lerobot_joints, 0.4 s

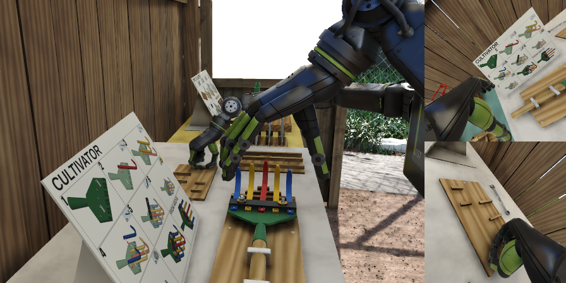R joints 86 50 -97 59 112 -46 -30, 631 -357 4, 0 1 -100, 87 50 1, 3, tips 18 32 107, 19 55 108, 6 44 68, -10 40 60, -21 40 54. L joints 95 73 -52 118 86 -101 41, 403 328 273, 0 0 -100, -100 0 0, 96, tips 15 12 123, 21 -106 124, 4 -106 125, -13 -107 122, -28 -104 102. Torso joints 327. Base. Camera 406 814 451, 16 -95 -28, -99 -16 -1
{"right_j1.pos": 86.3, "right_j2.pos": 49.9, "right_j3.pos": -97.2, "right_j4.pos": 58.8, "right_j5.pos": 111.7, "right_j6.pos": -46.2, "right_j7.pos": -29.9, "right_grip.pos": 3, "right_thumb_x.pos": 18.3, "right_thumb_y.pos": 31.6, "right_thumb_z.pos": 106.7, "right_index_x.pos": 18.9, "right_index_y.pos": 55.5, "right_index_z.pos": 108.0, "right_middle_x.pos": 6.3, "right_middle_y.pos": 44.0, "right_middle_z.pos": 68.0, "right_ring_x.pos": -9.6, "right_ring_y.pos": 40.5, "right_ring_z.pos": 60.2, "right_little_x.pos": -20.7, "right_little_y.pos": 40.2, "right_little_z.pos": 54.5, "left_j1.pos": 95.5, "left_j2.pos": 72.8, "left_j3.pos": -51.8, "left_j4.pos": 117.6, "left_j5.pos": 85.6, "left_j6.pos": -101.1, "left_j7.pos": 41.4, "left_grip.pos": 100, "left_thumb_x.pos": 15.1, "left_thumb_y.pos": 12.0, "left_thumb_z.pos": 123.1, "left_index_x.pos": 21.1, "left_index_y.pos": -105.7, "left_index_z.pos": 124.2, "left_middle_x.pos": 4.0, "left_middle_y.pos": -106.2, "left_middle_z.pos": 125.3, "left_ring_x.pos": -12.5, "left_ring_y.pos": -106.9, "left_ring_z.pos": 121.5, "left_little_x.pos": -28.1, "left_little_y.pos": -104.4, "left_little_z.pos": 102.2, "t1.pos": 326.6, "forward.pos": 0.0, "left.pos": 0.0, "turn_left.pos": 0.0}

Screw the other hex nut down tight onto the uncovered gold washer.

{"right_j1.pos": 92.2, "right_j2.pos": 50.9, "right_j3.pos": -99.6, "right_j4.pos": 60.8, "right_j5.pos": 111.7, "right_j6.pos": -49.6, "right_j7.pos": -27.1, "right_grip.pos": 0, "right_thumb_x.pos": 18.2, "right_thumb_y.pos": 33.2, "right_thumb_z.pos": 104.3, "right_index_x.pos": 20.2, "right_index_y.pos": 49.9, "right_index_z.pos": 105.4, "right_middle_x.pos": 6.3, "right_middle_y.pos": 44.0, "right_middle_z.pos": 63.8, "right_ring_x.pos": -9.6, "right_ring_y.pos": 41.0, "right_ring_z.pos": 57.5, "right_little_x.pos": -21.0, "right_little_y.pos": 40.6, "right_little_z.pos": 51.5, "left_j1.pos": 95.6, "left_j2.pos": 72.8, "left_j3.pos": -51.7, "left_j4.pos": 117.6, "left_j5.pos": 85.8, "left_j6.pos": -101.2, "left_j7.pos": 41.4, "left_grip.pos": 100, "left_thumb_x.pos": 15.1, "left_thumb_y.pos": 12.0, "left_thumb_z.pos": 123.1, "left_index_x.pos": 21.1, "left_index_y.pos": -105.7, "left_index_z.pos": 124.2, "left_middle_x.pos": 4.0, "left_middle_y.pos": -106.2, "left_middle_z.pos": 125.3, "left_ring_x.pos": -12.5, "left_ring_y.pos": -106.9, "left_ring_z.pos": 121.5, "left_little_x.pos": -28.1, "left_little_y.pos": -104.4, "left_little_z.pos": 102.2, "t1.pos": 325.9, "forward.pos": 0.0, "left.pos": 0.0, "turn_left.pos": 0.0}
